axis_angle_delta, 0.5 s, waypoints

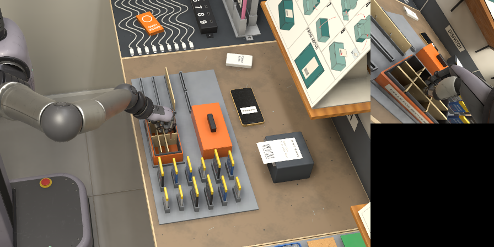R 481 -172 63, 7 -2 -100, 100 1 7, 2, tips 13 30 105, 20 45 105, 6 45 106, -8 34 48. Base. Camera 280 -1317 1433, 15 64 -76, 98 -19 3

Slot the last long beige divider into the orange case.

position: 1.4 5.1 3.6; rotation: 0.34 0.94 0.01 1.1; gripper: 1.2; thumb: 0.0 -0.4 0.0; index: 0.0 0.7 0.0; middle: 0.0 0.7 0.0; ring: 0.0 -0.1 0.6
base: 0.0 0.0 0.0
